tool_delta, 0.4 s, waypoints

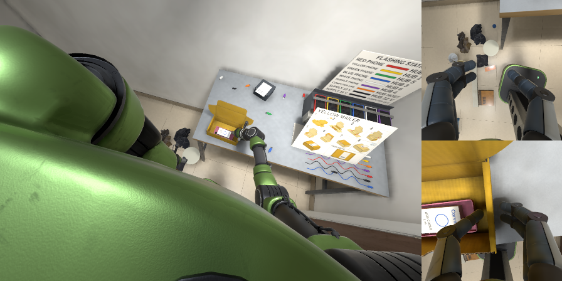R 197 947 399, 11 96 27, 92 0 -38, 27, tips 0 -23 145, 12 22 146, -12 22 146. L -195 871 241, 2 92 40, 92 14 -37, 55, tips 0 37 146, 12 -35 147, -12 -35 147. Base. Head 30 69. Camera 1815, 0 93 36, 100 0 0

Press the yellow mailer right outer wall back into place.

R500500500500500500488t500507501i500494501m500494501 L500500500500500500501t500500501i500500500m500500500 B500500500 E500500
